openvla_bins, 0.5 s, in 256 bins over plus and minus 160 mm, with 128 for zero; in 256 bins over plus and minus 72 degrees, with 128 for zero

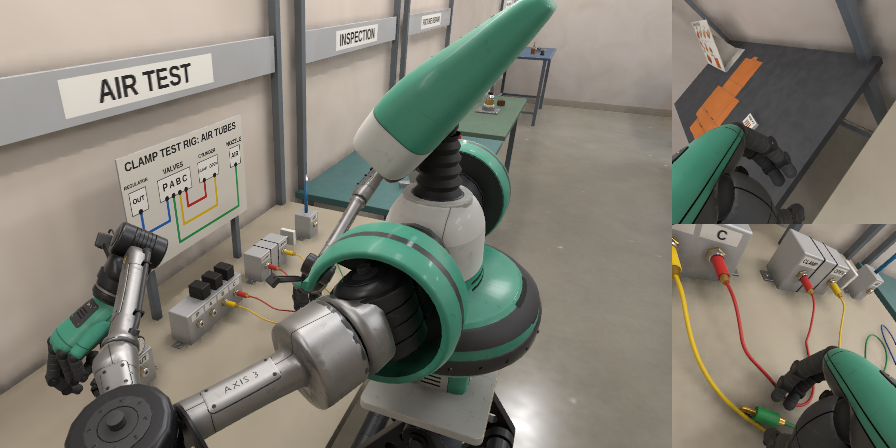R -85 233 1291, -2 90 44, -27 -43 86, 24, tips 15 27 124, 24 66 125, 6 66 125, -10 40 66, -21 39 60. L -376 231 759, -1 90 44, 74 -29 61, 24, tips 15 -27 124, 24 -66 125, 6 -66 125, -10 -41 66, -21 -39 60. Base. Camera 798, 1 -90 -44

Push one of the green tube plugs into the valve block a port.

128 134 131 128 128 128 61 128 130 127 128 127 128 128 127 128 128 128 128 128 128 128 128 128 128 128 128 128 65 128 128 128 128 128 128 128 128 128 128 128 128 128 128 128 128 128 128
